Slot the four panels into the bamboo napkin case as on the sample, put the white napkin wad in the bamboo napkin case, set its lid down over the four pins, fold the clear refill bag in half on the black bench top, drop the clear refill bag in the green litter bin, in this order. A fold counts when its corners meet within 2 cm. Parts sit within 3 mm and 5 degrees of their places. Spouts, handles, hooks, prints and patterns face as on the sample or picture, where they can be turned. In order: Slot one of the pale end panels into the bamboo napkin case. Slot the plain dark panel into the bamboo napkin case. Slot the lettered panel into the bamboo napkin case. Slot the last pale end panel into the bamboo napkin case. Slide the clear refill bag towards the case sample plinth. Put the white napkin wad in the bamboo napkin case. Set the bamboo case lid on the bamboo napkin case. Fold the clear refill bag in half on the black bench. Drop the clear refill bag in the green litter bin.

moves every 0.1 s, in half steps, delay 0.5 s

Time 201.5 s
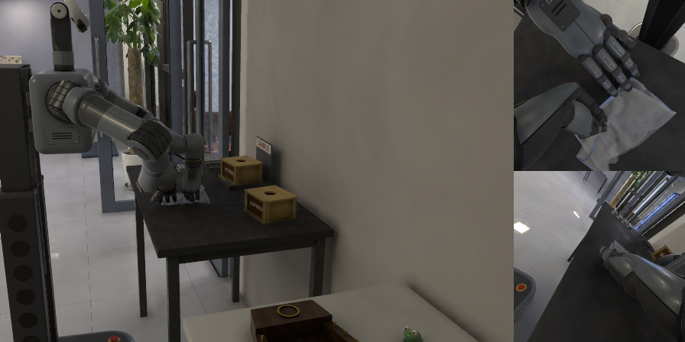C516 R419663677503600504485496599028t558603574i533643596m506653601r478644597e430571574 L438654709497579561496438579000t515462624i524450625m506449625r487452621e381588761

L500508500
L500512500
L500512500
R496500499
R492500499
R487500500
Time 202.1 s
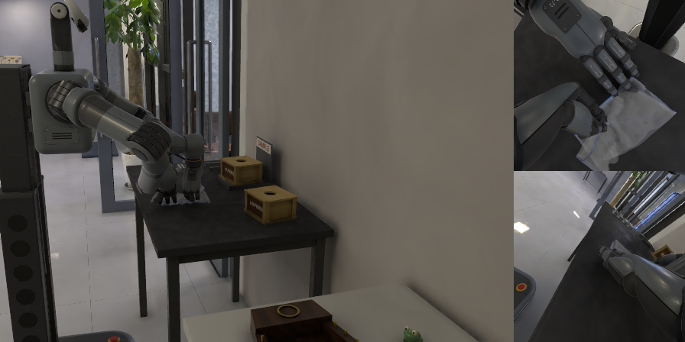C516 R419664677503600504485496599028t558603574i533643596m506653601r478644597e430572574 L438654709497579562496438579000t515462624i524450625m506449625r487452621e381588761

R485500499
R488500498
R492500499
R494500500
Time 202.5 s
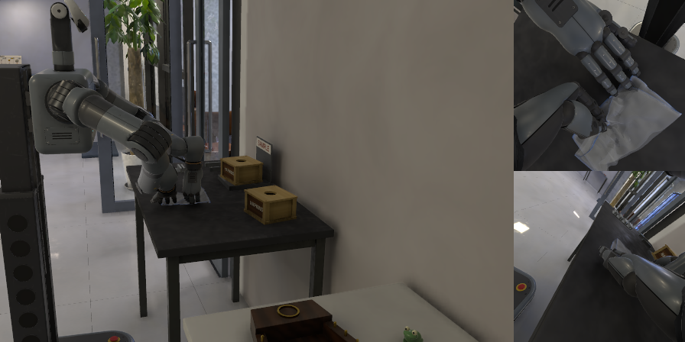C516 R419664676503600504485496599028t558603574i533643596m506653601r478644597e430572574 L438656709497579562496438579000t515462624i524450625m506449625r487452621e381588761

hold
hold
hold
R496496499501500498500
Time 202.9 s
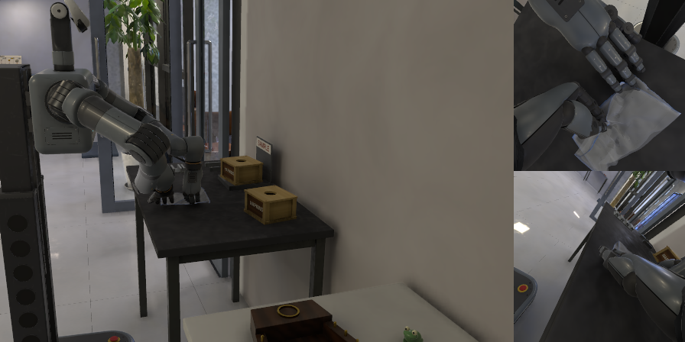C516 R416664676503600504485496599028t558603574i533643596m506653601r478644597e429574573 L438656709497579561496438579000t515462624i524450625m506449625r487452621e381588761

R492492499499502496500
R485496499500502494500
R485502499
R490508499
R496510501
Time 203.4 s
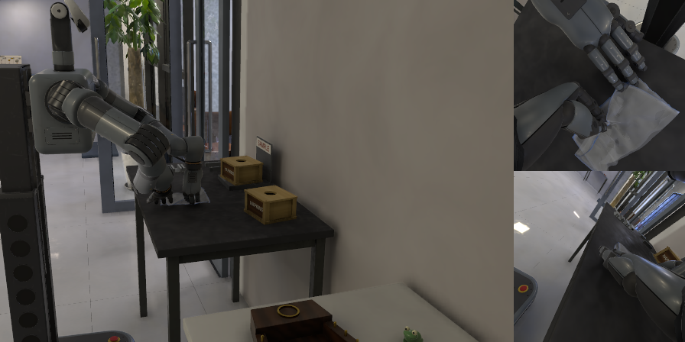C516 R415664676503600504485496599028t558603574i533643596m506653601r478644597e429574573 L438656709497579561496438579000t515462624i524450625m506449625r487452621e381588761

L498496499500502500500
R500502500 L498492499500504500500
L496492499500506500500
L494496498500506500500
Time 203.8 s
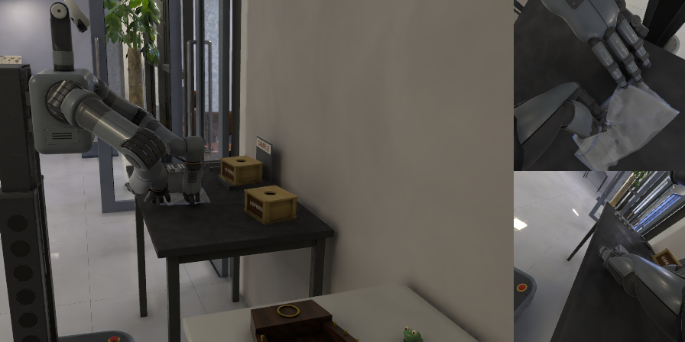C516 R413663676506600504486497599028t558603574i533643596m506653601r478644597e426577571 L438656709497579561496438579000t515462624i524450625m506449625r487452621e381588761

L494500498500508500500
L494500498500508500500e503492503
Rm500499501 L494500498500508500500
L495500496500508500500
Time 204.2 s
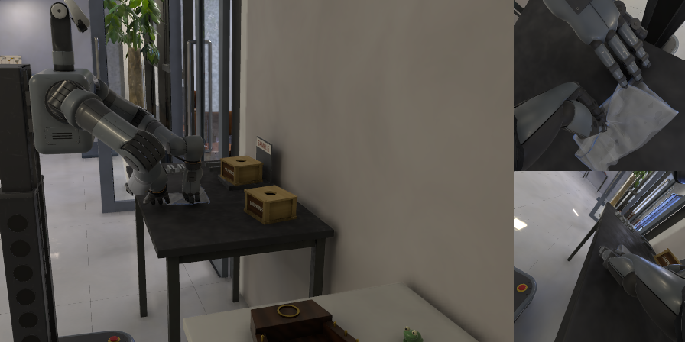C516 R412665676506600504486496599028t558603574i533643596m506653601r478644597e426578571 L438655709498579561498438579000t515462624i524450625m506449625r487452621e381588761

L495500496500508500500
L497498497500508500500
L496500499500508500500
L494500498500508500500
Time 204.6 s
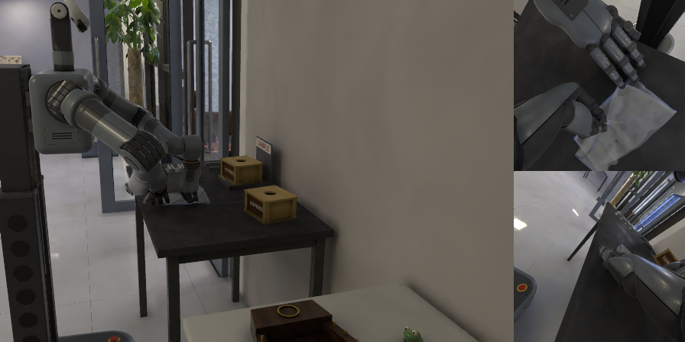C516 R412665676506600504486496599028t558603574i533643596m506653601r478644597e426578571 L437655709502579562502438579000t515462624i524450625m506449625r487452621e381587762

Rm500499502 L494500498500506500500
L496500499500504500500
L498500499
hold
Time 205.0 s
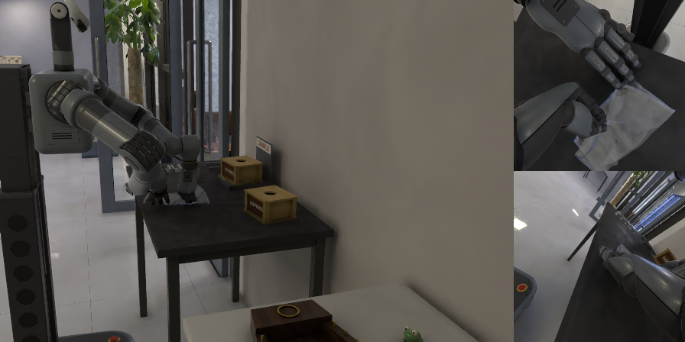C516 R412665676506600505486496599028t558603574i533643596m506653601r478644597e426578571 L436655708506579561507439579000t515462624i524450625m506449625r487452621e381586762

Rm500499501
hold
hold
R505502498m500498501
